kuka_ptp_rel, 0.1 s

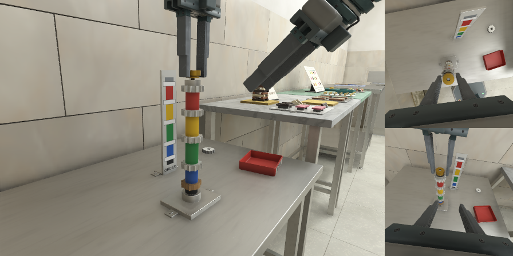R joints 132 -8 -104 117 -95 85 133, 506 105 300, 70 -12 -71, -18 -98 0, 66. L joints 109 25 -89 83 106 -101 -132, 648 130 321, 0 0 -100, -19 -98 -1, 46. Torso joints 581. Base. Camera 385 588 318, 49 -84 -23, -86 -50 1

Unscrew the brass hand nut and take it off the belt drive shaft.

L: PTP_REL {A1 0.03, A2 0.00, A3 -0.03, A4 0.05, A5 -0.06, A6 -0.01, A7 0.05}
